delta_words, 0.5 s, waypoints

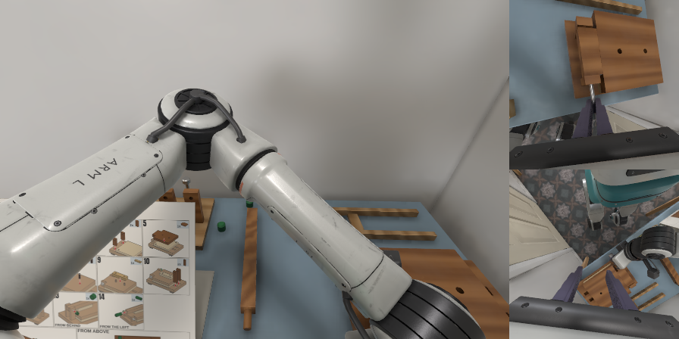R 295 201 51, 0 100 0, -69 0 72, 56. L 226 456 126, 34 93 16, 94 -34 -3, 9. Base. Camera 530, 0 56 83, 100 0 0

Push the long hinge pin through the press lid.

R left 1 down 1 tipaway 0 L away 12 tipaway 0 close 9 B501500500
